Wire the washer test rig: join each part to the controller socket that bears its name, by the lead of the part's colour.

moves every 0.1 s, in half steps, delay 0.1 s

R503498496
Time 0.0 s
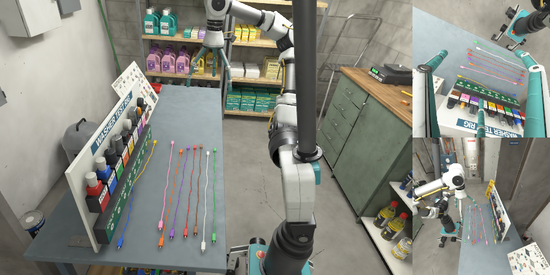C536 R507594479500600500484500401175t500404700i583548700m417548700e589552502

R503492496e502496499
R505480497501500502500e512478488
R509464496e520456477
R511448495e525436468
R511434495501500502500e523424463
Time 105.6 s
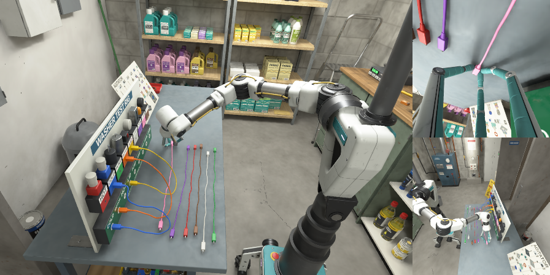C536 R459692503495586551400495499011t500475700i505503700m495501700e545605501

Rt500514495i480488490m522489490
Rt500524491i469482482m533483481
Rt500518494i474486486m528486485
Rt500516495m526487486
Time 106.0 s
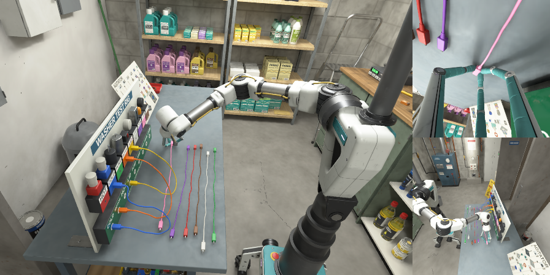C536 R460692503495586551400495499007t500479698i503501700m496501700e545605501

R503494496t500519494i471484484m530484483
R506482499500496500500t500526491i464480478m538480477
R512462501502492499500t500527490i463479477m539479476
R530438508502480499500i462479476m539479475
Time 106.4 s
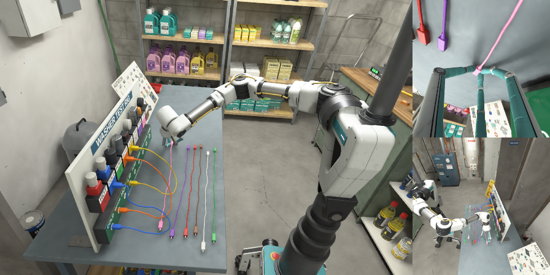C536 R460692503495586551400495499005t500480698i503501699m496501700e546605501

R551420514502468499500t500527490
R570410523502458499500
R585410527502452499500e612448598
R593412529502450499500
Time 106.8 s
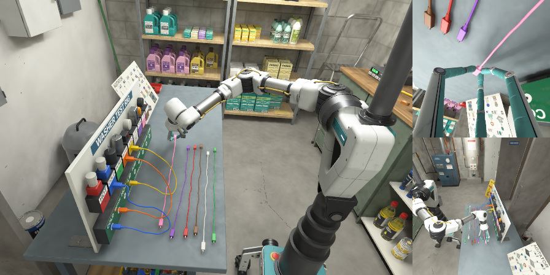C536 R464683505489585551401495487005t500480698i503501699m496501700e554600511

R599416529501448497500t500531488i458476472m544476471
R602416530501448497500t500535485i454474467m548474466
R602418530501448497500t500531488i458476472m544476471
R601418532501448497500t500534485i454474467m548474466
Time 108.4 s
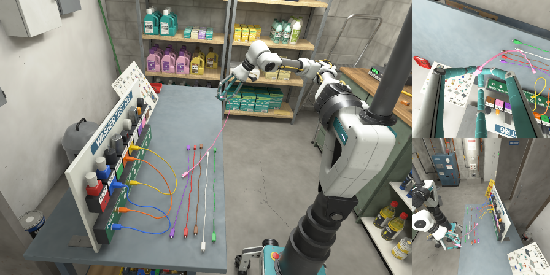C536 R523632524450585514472499404004t500481697i502502699m496501700e648594531

R581428522501462497500t500527490i461477475m541477474
R541454503501474497500t500525491i463478476m539478475
R496484482
R448516460
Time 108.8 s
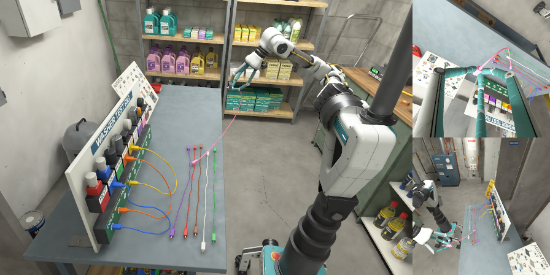C536 R537619528448586501497500400004t500481697i502502699m496501700e657598527

R412538444t500526491
R392550433
R383556429
R381558425
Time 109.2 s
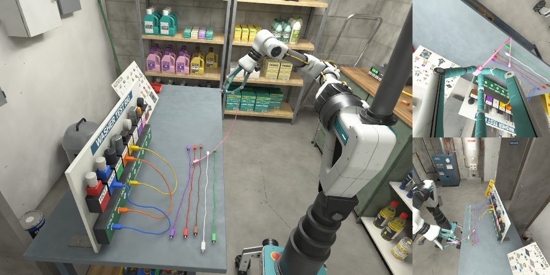C536 R529622522449586500500500400005t500481697i502502699m496501700e648594531

R381558425
R382558422
R383558420
R384558417
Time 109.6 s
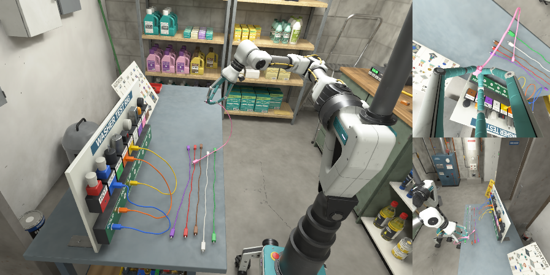C536 R510632511449586500500500400005t500481697i502502699m496501700e630589535

R387560414e372486500
R391560412e372490491
R394558410
R399560406t500530488i458476471m544476470
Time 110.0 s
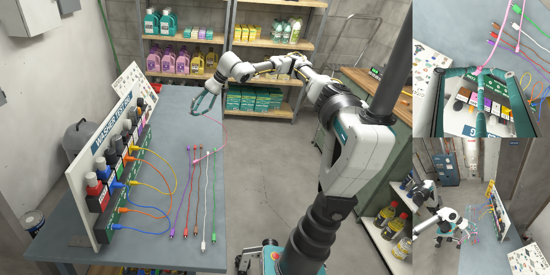C536 R489643497449586500500500400005t500481697i502502699m496501700e608586535

R402562402t500526490i463478476m540478475
R407564395
R412564391t500526491
R417564388e381522447
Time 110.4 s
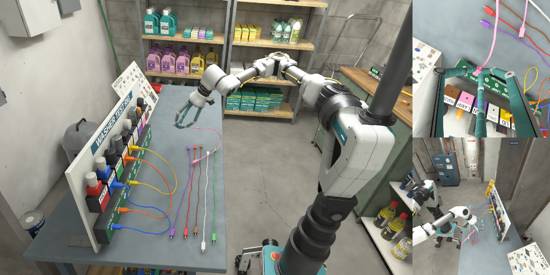C536 R472653482450586500500500400005t500481697i502502699m496501700e587587531

R423564386e387526442
R427564382e391530436
R433564379e395534430
R435562385e405534429
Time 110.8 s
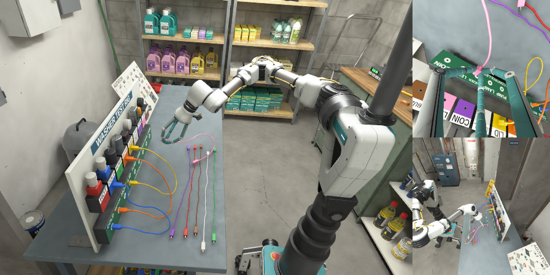C536 R459664464449586500500500400005t500481697i502502699m496501700e567591521

R439556396
R443542421
R450530444
R466516470
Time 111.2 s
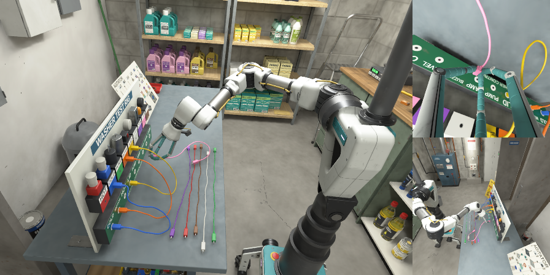C536 R449673448449586500500500400005t500481697i502502699m496501700e552596509

R482506484
hold
R501498497501498502500
hold
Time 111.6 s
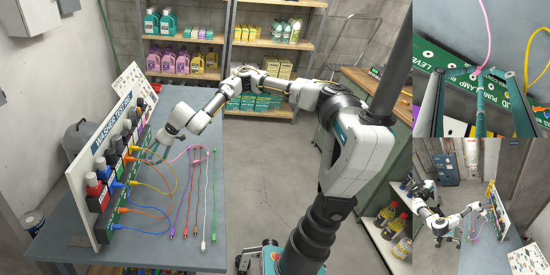C536 R444676444449586500500500400005t500481697i502502699m496501700e548597505

R502498499
R501498497
R496498495499496503500
R489498496499492503500
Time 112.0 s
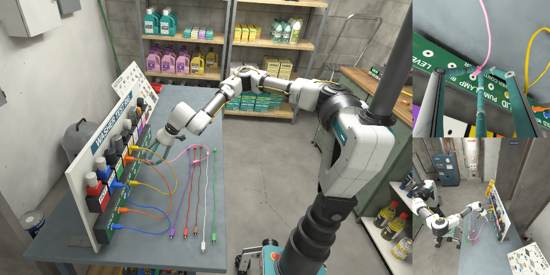C536 R444676444449586500501500400005t500481697i502502699m496501700e548598505

R486496498499492503500
R484496499
R485496496
R485498496
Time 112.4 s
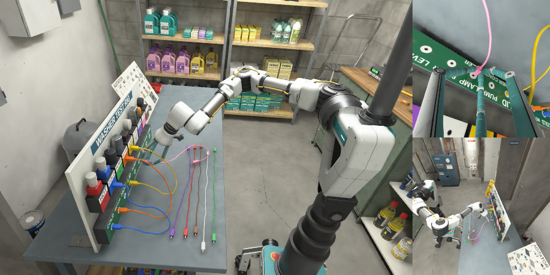C536 R442676444448585497504500400005t500481697i502502699m496501700e548598505

R490498498
hold
Rt500528489i460477474m542477473
Rt500532487i456474469m546475468
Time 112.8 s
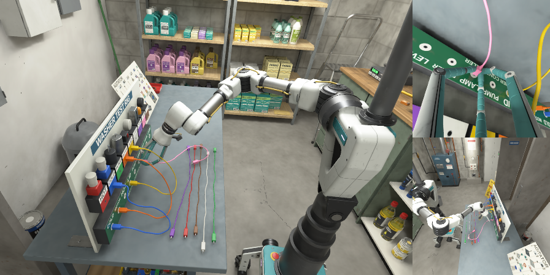C536 R440676444448585497504500400004t500481697i503502699m496501700e547598504

Rt500536484i452472464m550472463
Rt500538483i450471462m552471461
hold
Rt500537484
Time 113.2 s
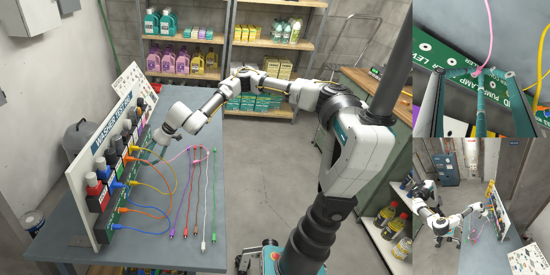C536 R440676444448585497504500400004t500482696i502502699m496502700e547598504

R484498499
R464498499
R460498499
hold
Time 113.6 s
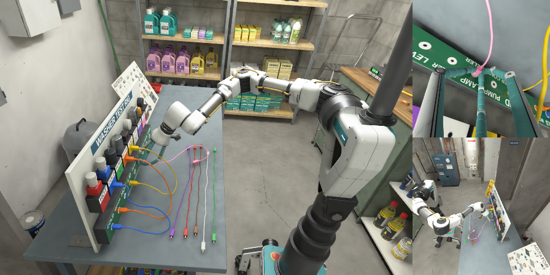C536 R438676444448585497504500400004t500482696i503502699m497502700e546598503

R481498498501498502500
R496498497
R503498496m549470462
hold
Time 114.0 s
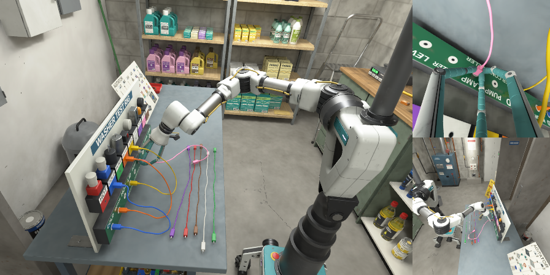C536 R438676444448586498504500400004t500482696i504502700m498502699e545598502

hold
hold
hold
R498498496
Rt500513495i470483482m529483482
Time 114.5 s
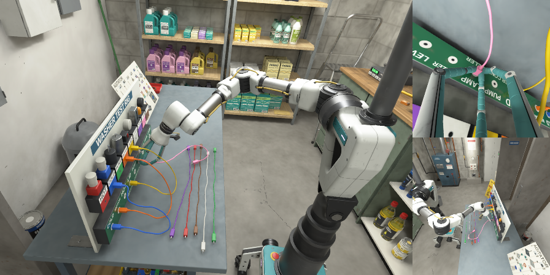C536 R438676444448585497505500400004t500482696i504502700m498502700e546598503

Rt500483500i499500498m499500498
Rt500483500
Rt500481501
Rm502500499
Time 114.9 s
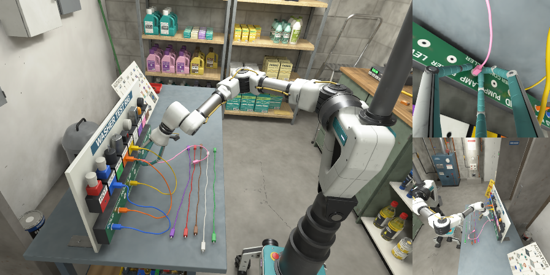C536 R438676443448585497505500400017t500466696i506502699m496502698e546598503

Rt500500501m503499499
Rt500505501m504498499
Rm505497498
Rt500502500m506496498
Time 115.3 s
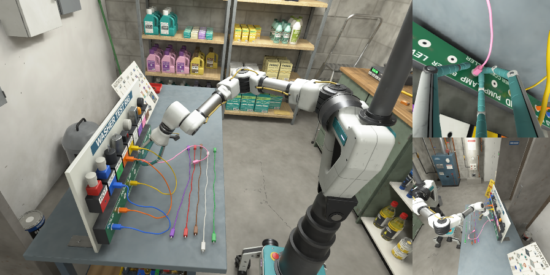C536 R438676444448585497505500400019t500464698i506503699m496503698e546598503

Rt500501500m506495497
Rm503497498
Rt500499500m501499499
Rt500499500
hold
Rm503497498
Rm504496498
R509486496m505495497
R518470496m505494497e507482510
R534454506500498500500m505496498e521472526
R550448523500496500500t500499501m503498499
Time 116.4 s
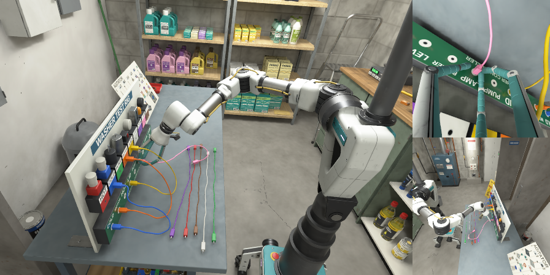C536 R438675443448585497505500400018t500464698i506503699m496502698e546597504

R574464541499490498500t500497501m501503500
R595484553497484499500t500497501m500503501
R613504558496480497500
R623516555496478497500t500499501
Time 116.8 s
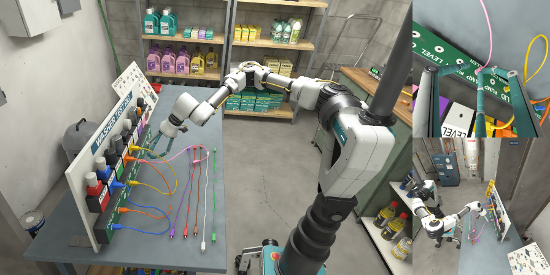C536 R448668449448585495509500400019t500462699i506504699m497499697e555594512

R629522550496478497500t500499501m501502500
R631524545496478497500e624502568
R632522542497476499500e630498561
R631520540497476499500
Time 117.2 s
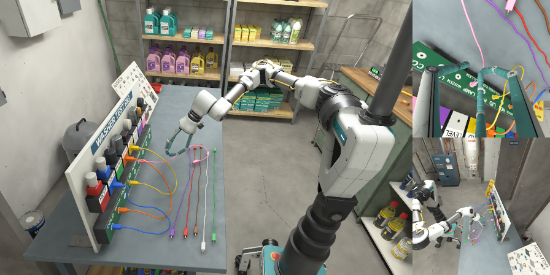C536 R468672457450585487521497402021t500460700i505504699m495501698e574595525

R629524539497476497500
R622530536497478497500
R599538529497484497500
R573544519497490499500
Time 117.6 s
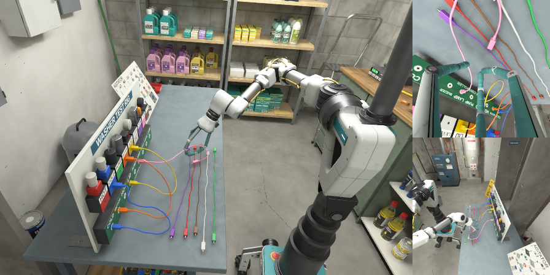C536 R488676464452585479533496406021t500460700i505503699m495501698e594595533

R542536509
hold
hold
hold
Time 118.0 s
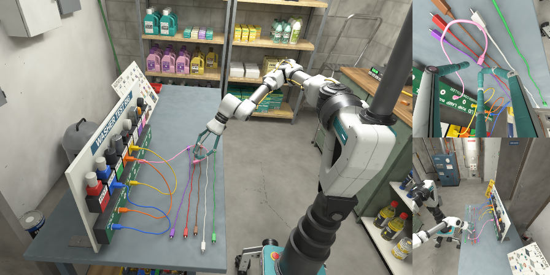C536 R498682466454585476538494407021t500460700i505503699m495501698e603596534

hold
hold
R504510498502498499500t500506500i498498501m503500501
R504520498502496499500
R505532497500494500500t500506500i497498501
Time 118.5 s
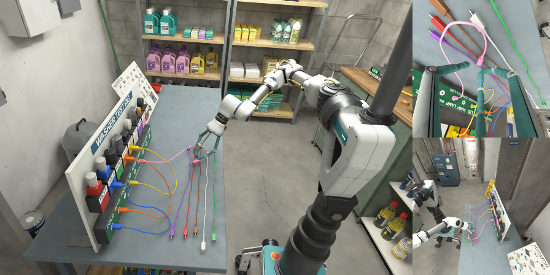C536 R498682466454585476538494407021t500460700i505503699m495501698e603596534

R504538498500492500500t500506500i496498499m502501500
R504536500t500506500
R504532498t500506500
R501520497t500506500
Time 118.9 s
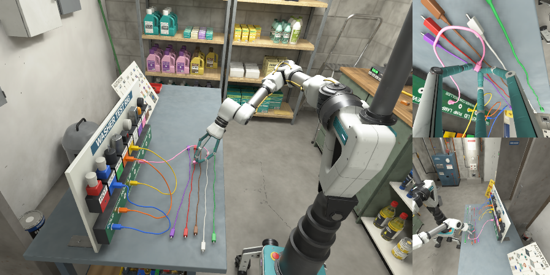C536 R498688466455586475541494409014t500471700i505503701m495500700e602597534

R501512497t500506500
Rt500501500
Rt500510497i485492494m515493494
Rt500520493i473485486m527486486
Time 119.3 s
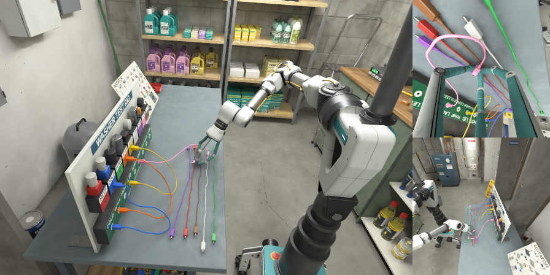C536 R498691466455586474542495409010t500476700i505503701m495501700e602598534

Rt500527489i465480478m536481478
Rm535481479
Rt500525491i465480479m536481479
hold
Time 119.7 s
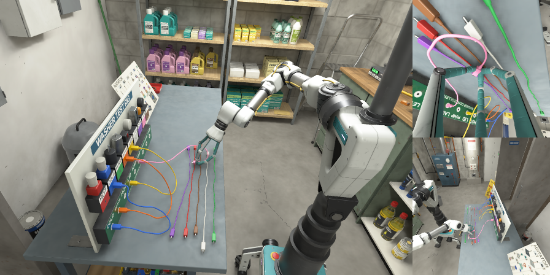C536 R498692466455586474542495409005t500480698i503501700m496501700e602599534

hold
R499480498t500535485i453473466m548474466
R493464499500504500500t500538483i450472463m551472462
R477438502501508502500t500539483i450471462
R457422507503514501500
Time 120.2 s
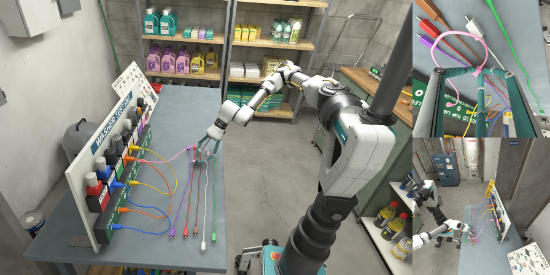C536 R498689466455586475541495409004t500481697i503502699m497501700e602598534

R434408511503520501500e462474494
R416400515504524500500e445468490
R405398518504526500500e437466487
R398398519504526500500e431466484
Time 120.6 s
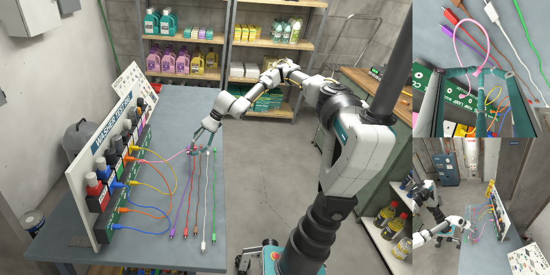C536 R491679468453586479534495406004t500482697i503502699m497501700e597594533

R397398519504526500500e423466476
R394398518504528500500e421466473
R393400517504528503500e419462467
R393406517504528503500
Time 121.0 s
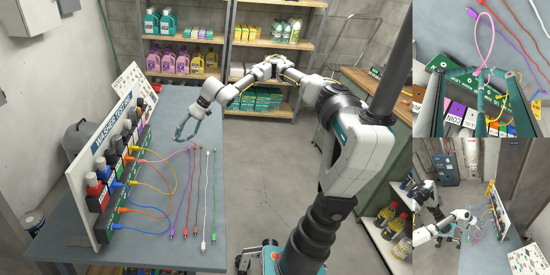C536 R472661473450586489519498402004t500482697i503502699m497501700e585589530

R394416514504524503500
R398430512503522501500
R411452508503516501500
R427472505
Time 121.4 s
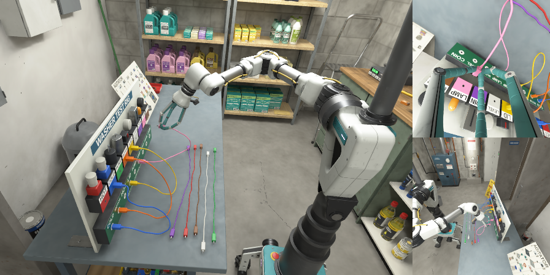C536 R455648476449586497505499400004t500482697i503502699m497501700e572583524

R454486501
hold
hold
hold
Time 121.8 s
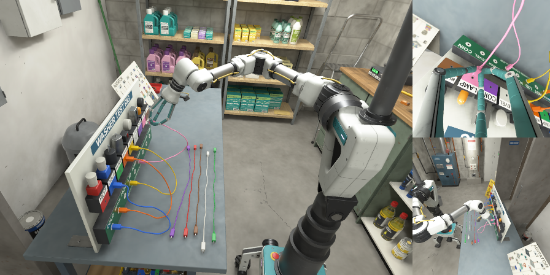C536 R445645477449586499501500400004t500482697i503502699m497501700e565582519

hold
hold
hold
R495494498501494488500
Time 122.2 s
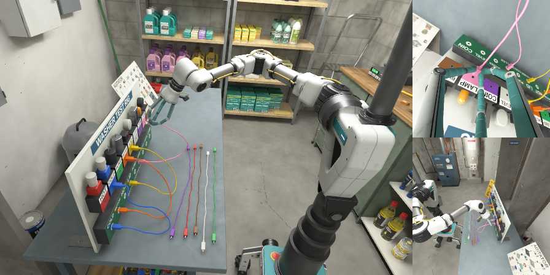C536 R445645477449586500501500400004t500482697i503502699m497501700e564582519

R488492497501490478500
R482490495501490478500
R484494494
R485496496
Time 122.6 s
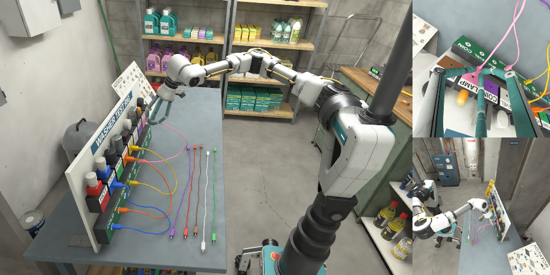C536 R443644477457590498505500400004t500482697i503502699m497501700e560580516

R488496499
R490498498
hold
hold
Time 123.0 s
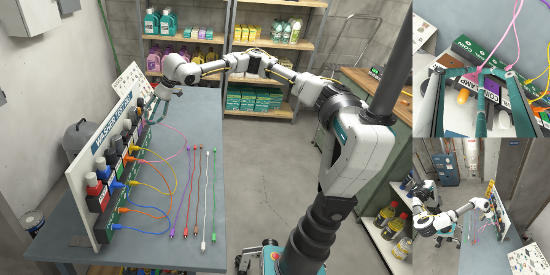C536 R442644477459591498505500400004t500482697i503502700m497502700e557580514

Rm551471462
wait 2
R479498497e485500487
R462500498e470496474
R460498499
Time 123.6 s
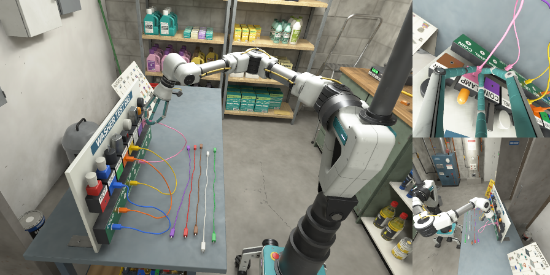C536 R441644477459591498505500400004t500482697i503502700m497502700e557580513

R472498497
R486498498i448470461
R499500498
R504500498
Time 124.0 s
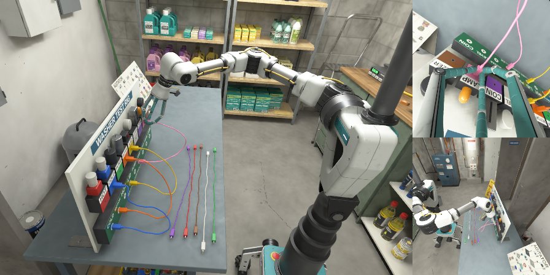C536 R439644477459591498505500400004t500483696i506502700m500502699e554579511

hold
hold
hold
hold
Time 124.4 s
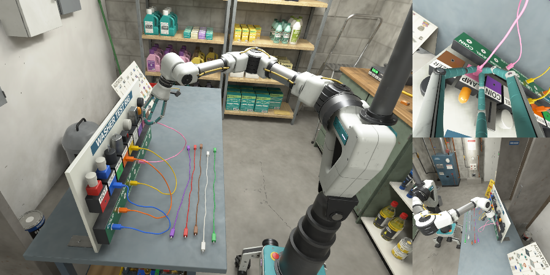C536 R440644477459591498505500400004t500482696i505502700m499502699e555579512

Rt500483501i498499498m498500499
hold
Rt500482501i498500498
Rt500488500m499500498
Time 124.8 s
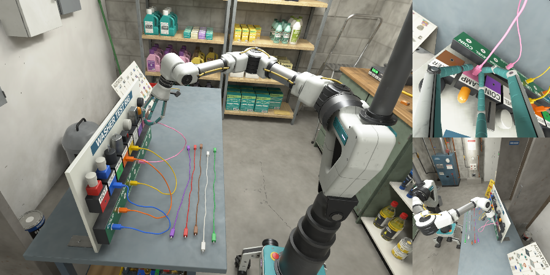C536 R439644477458591498506500400016t500468697i507503700m498502698e555579512

Rt500499500m498499498
Rt500504500m498497498
Rt500505500m497496499
R499496498500500500500t500503500m497494500
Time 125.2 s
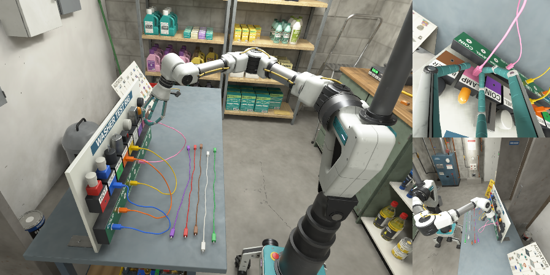C536 R439645477458591497506500400018t500465697i507503699m498503697e556579512

Rm496493501
Rm496493502
Rm496493502
hold
Rm497494500
Rm497495498
